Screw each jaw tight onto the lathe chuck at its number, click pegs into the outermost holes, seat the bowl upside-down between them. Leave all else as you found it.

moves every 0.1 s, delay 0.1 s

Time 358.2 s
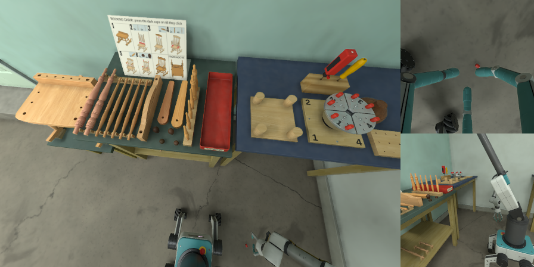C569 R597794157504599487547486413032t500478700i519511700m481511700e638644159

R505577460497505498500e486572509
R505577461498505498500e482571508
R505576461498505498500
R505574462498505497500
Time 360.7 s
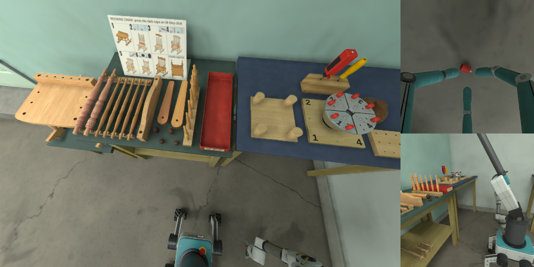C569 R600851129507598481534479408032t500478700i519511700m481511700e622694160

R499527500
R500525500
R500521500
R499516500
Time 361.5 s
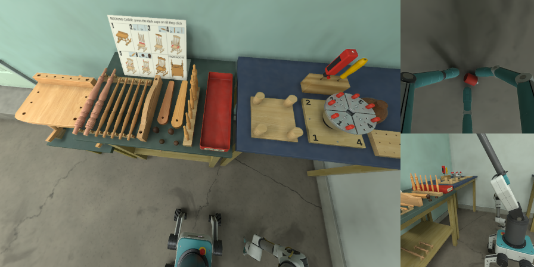C569 R600863128507598480533479408032t500478700i519511700m481511700e613705162

hold
Rt500499500
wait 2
R500500499t500504500i495497500m504497500
R500500499500499500500
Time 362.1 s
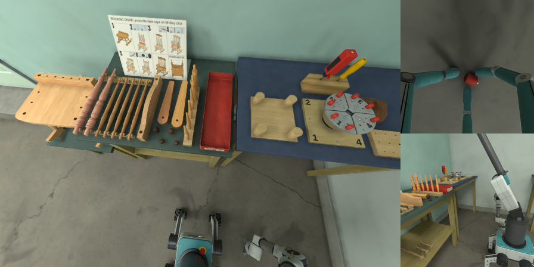C569 R600864129507598481533480408032t500478699i519511700m481511700e613706161

R500501498t500504500i495497500m504497500
R500501499t500504500i495497500m505498500
Rt500504500i495497500m505498500
R500501498i499500500m501500500
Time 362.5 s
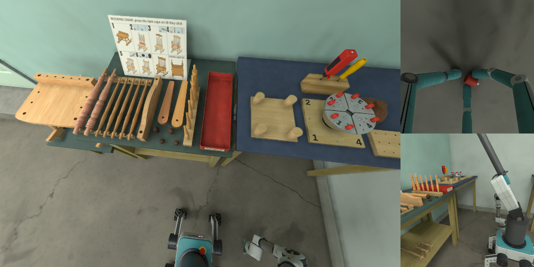C569 R601864129507598481534480408020t500483699i513508700m486508700e613706161

Rt500504500
Rt500504500
hold
Rt500503501
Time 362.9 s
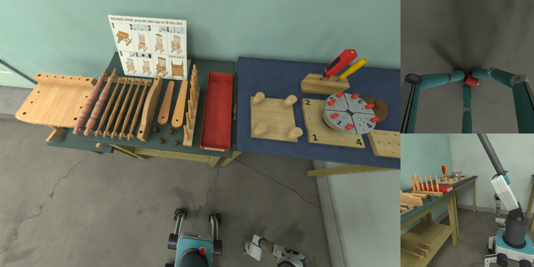C569 R600864129507598481534480408017t500488699i514508700m485508700e613706161

Rt500503501
R500499498t500504501
R500498498t500505500
R500496498t500505500
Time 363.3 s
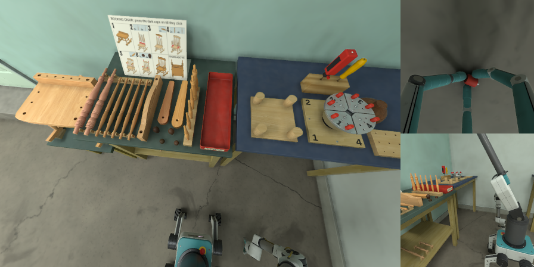C569 R600864129507598481534480408015t500492700i514508700m485508700e613706161

R500493498t500502499i495497499m504498499
R500490500t500505497i489493496m511494496
R500486500t500509495i484490493m517491493
R499483500t500511495i483492493m517491493
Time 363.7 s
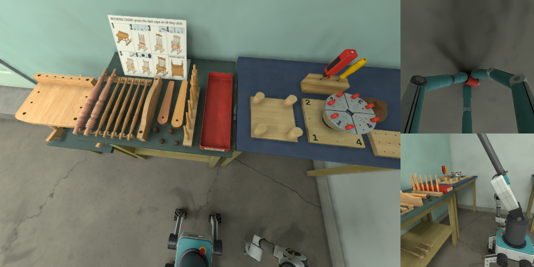C569 R600862129507598481534479408011t500494699i513506700m487507699e614705161

R500482499t500510496
R500482499t500509497
R499487500i483493493
hold
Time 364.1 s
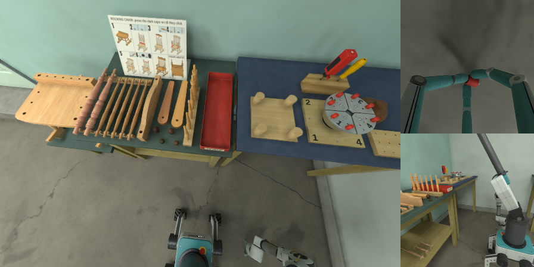C569 R601857129507598481534479408009t500495698i512506699m487507699e617701160

hold
hold
hold
R500493502
R500487505i483494494m517493494
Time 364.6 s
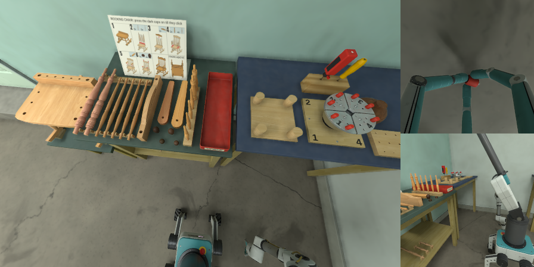C569 R600856129507598481534479408009t500495698i512506699m487507699e618699159

R500474512501499500500
R500462519e522469506
R501447527502498501500e529455507
R501435533502497501500e532445508
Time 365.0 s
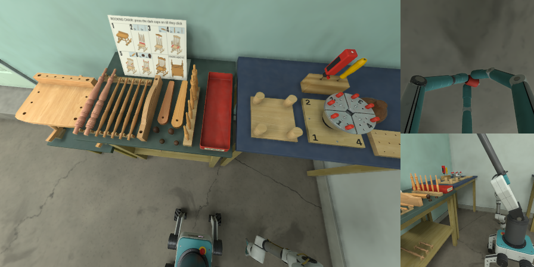C569 R600848133507598481535480408009t500496698i512506699m487507699e622694159

R501427536503497502500i482494493e532437506
R500423539503497502500
R500421539503497502500
R500421539503497501500
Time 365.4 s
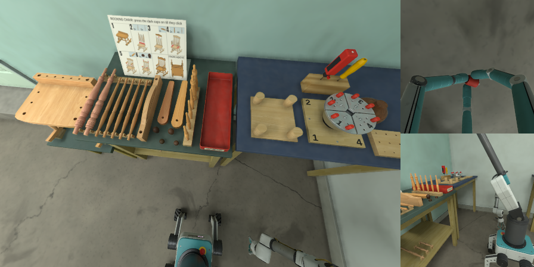C569 R601826144506599485538483409009t500496698i512507699m487507699e632675161

R500421540503497501500
R500421540503497501500
R500421540502496502500
R500421540502496502500
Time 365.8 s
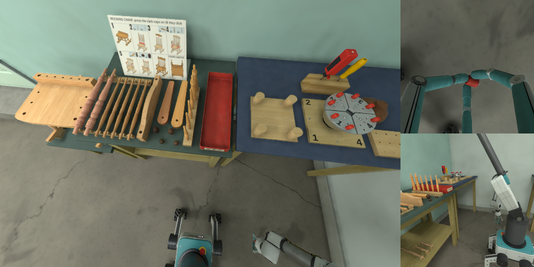C569 R601802157506599488541487410009t500496698i512507699m487507699e638652160

R500422539502496502500t500507497i482494493m518493493
R500422539503497502500e493429485
R500422539503497502500e488430484
R500422540503497502500e484431484
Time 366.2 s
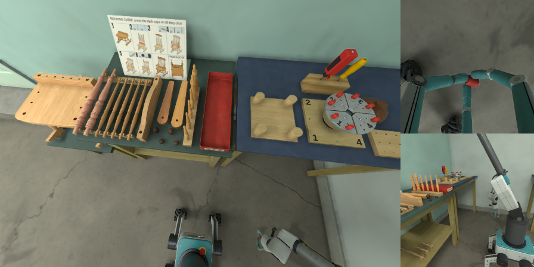C569 R601777170504599490545489411009t500496698i512507699m487507699e638630157

R500422540503497502500
R500421540503497502500
R500421540503497501500
R500422540503497501500t500507498i482495493m518494494
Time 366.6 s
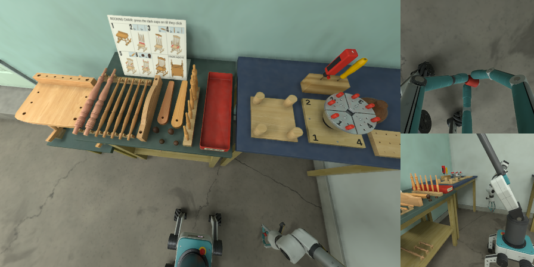C569 R602753183503600493548493413009t500496698i512507699m487507699e632607151

R500422540503496502500e466445481
R500422540503496502500e465453475
R500422540504497502500e467464471
R499424539504497502500e471474471
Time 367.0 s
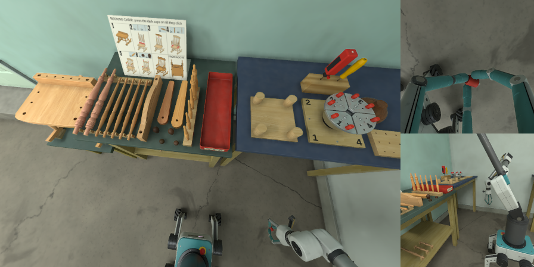C569 R602729196502600496552495415009t500496698i512507699m487508699e621588146

R499431535e478484475
R499441529502498502500e488498477
R499456522502498502500e498508481
R499469515e504513485
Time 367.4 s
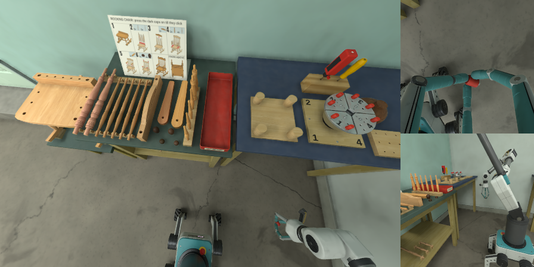C569 R602707207501600499554498416009t500496698i512507699m487508699e613580137

R499482508e506511492
hold
Rt500506498i481495493
hold
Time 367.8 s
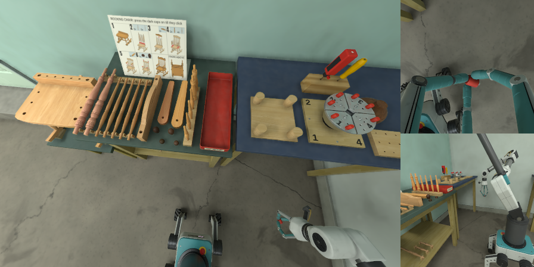C569 R602702210500600500555500416009t500496698i512507699m487508699e613583133

hold
R499497499
R499494499t500505498m519494493e504500501
R499490499e505497499
R500484499501500500500e508493498
